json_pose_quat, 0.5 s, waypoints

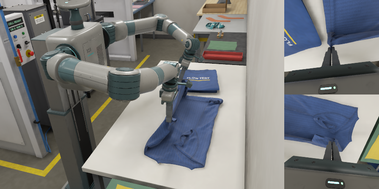R 530 -81 974, -4 0 -100, 2 -100 0, 4. L 476 395 941, -29 -1 -96, 2 -100 0, 4. Base. Camera 803 -1069 1687, -33 81 -49, 94 34 -7
{"right": {"position": [0.530, -0.081, 0.974], "rotation": [0.000, 1.000, 0.010, -0.021], "gripper": 0.004}, "left": {"position": [0.476, 0.395, 0.941], "rotation": [0.003, 0.989, 0.008, -0.148], "gripper": 0.004}, "base": [0.000, 0.000, 0.000]}

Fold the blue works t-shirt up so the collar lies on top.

{"right": {"position": [0.580, -0.080, 0.966], "rotation": [-0.001, 0.999, 0.010, -0.041], "gripper": 0.005}, "left": {"position": [0.519, 0.397, 0.935], "rotation": [0.001, 0.982, 0.008, -0.189], "gripper": 0.006}}
